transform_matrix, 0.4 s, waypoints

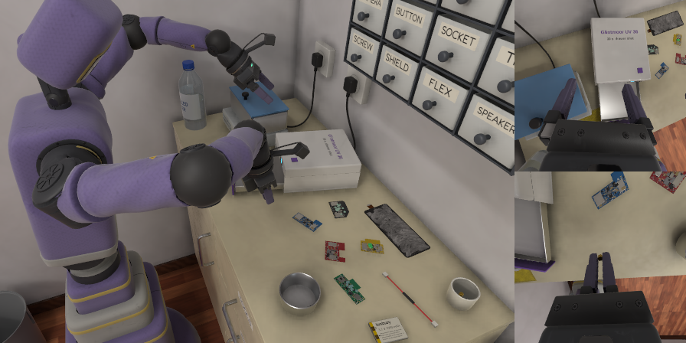R 415 -127 898, 24 1 -97, 2 -100 -1, 6. L 526 133 1010, 64 -31 -71, -44 -90 0, 68. Camera 171 -674 1459, 29 72 -63, 93 -37 0
right matrix: 0.970 0.024 0.244 0.415 0.021 -1.000 0.014 -0.127 0.244 -0.008 -0.970 0.898; gripper: 0.006
left matrix: 0.637 -0.436 0.636 0.526 -0.309 -0.900 -0.308 0.133 0.707 -0.001 -0.707 1.010; gripper: 0.068

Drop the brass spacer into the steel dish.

right matrix: 0.971 0.022 0.239 0.398 0.021 -1.000 0.005 -0.272 0.239 0.001 -0.971 0.888; gripper: 0.000
left matrix: 0.637 -0.435 0.637 0.526 -0.310 -0.900 -0.305 0.132 0.706 -0.003 -0.708 1.010
